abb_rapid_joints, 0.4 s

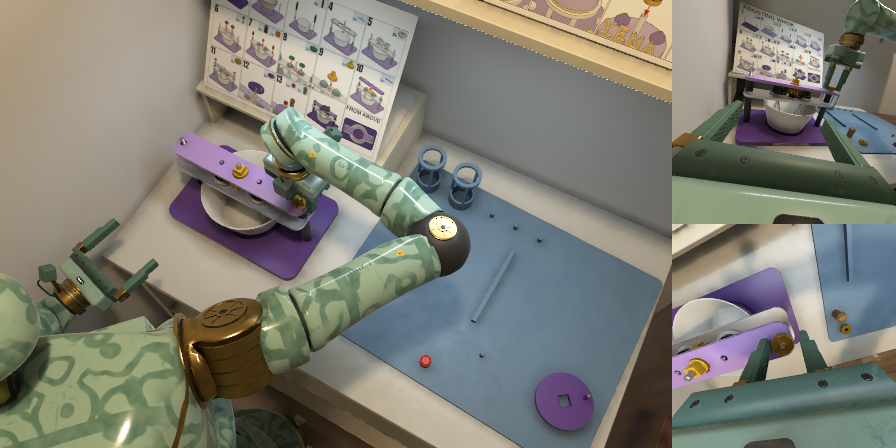R joints 54 80 -53 120 -133 109 57, 370 -392 1004, 0 0 -100, -82 -58 0, 41. L joints -3 3 -26 110 88 -42 116, 391 -63 979, 48 -88 4, -88 -48 -1, 110. Torso joints 375. Base. Camera -190 -333 2025, 43 -9 -90, -29 -96 -4
T_ROB_R: MoveAbsJ [54.0,80.0,-53.1,119.7,-132.7,108.9,57.0], vmax, fine, tool0;
T_ROB_R: g_MoveTo 40.6;
T_ROB_L: MoveAbsJ [-3.3,3.2,-26.2,110.5,88.1,-41.8,116.4], vmax, fine, tool0;
T_ROB_L: g_MoveTo 110.0;
Set_torso [375.0];
Set_base [0.0,0.0,0.0];

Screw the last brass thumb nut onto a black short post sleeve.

T_ROB_R: MoveAbsJ [55.3,80.6,-52.8,120.1,-132.5,110.9,55.3], vmax, fine, tool0;
T_ROB_R: g_MoveTo 40.3;
T_ROB_L: MoveAbsJ [-3.4,3.2,-26.2,110.5,88.0,-41.8,116.4], vmax, fine, tool0;
